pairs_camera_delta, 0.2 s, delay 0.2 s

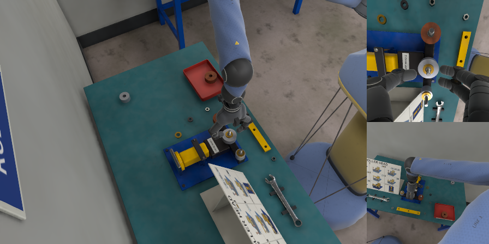R 179 37 1197, 8 51 86, 91 -39 15, 48, tips 0 -36 161, 15 35 163, -15 34 163. Base. Camera 1182, -8 -51 -86

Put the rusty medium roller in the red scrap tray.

position x=-20 y=-49 z=-4 rotation rx=+0.0 ry=+0.1 rz=-0.1 grip=+5 thumb thumb_x=+0 thumb_y=-2 thumb_z=+1 index index_x=+0 index_y=+3 index_z=+1 middle middle_x=+0 middle_y=+3 middle_z=+1 | base forward=+0 left=+0 turn_left=+0.0
